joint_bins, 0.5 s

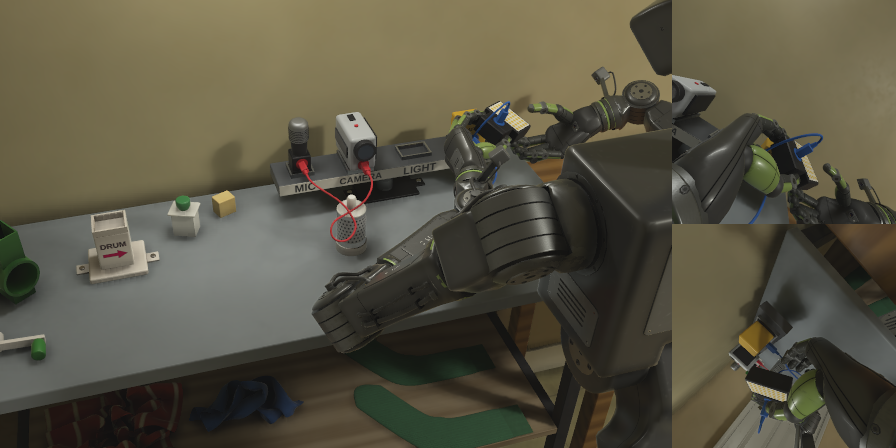R joints 39 26 -24 75 102 -74 99, 557 -80 154, 1 95 31, 20 30 -93, 62, tips 15 9 124, 21 85 125, 4 85 125, -12 86 122, -26 82 111. L joints 32 32 -61 111 -48 -42 159, 530 2 175, 55 -83 -8, -81 -50 -30, 47, tips 14 -15 124, 24 -76 125, 7 -77 125, -10 -42 56, -22 -42 51. Torso joints 393. Base. Camera -594 619 926, 76 -22 -61, -28 -96 0

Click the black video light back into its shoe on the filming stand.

132 120 122 131 121 134 137 115 128 140 127 128 120 128 128 123 128 128 121 128 128 122 127 128 128 128 128 128 128 128 84 128 128 128 128 128 128 128 128 128 128 128 128 128 128 128 128 128 128 128
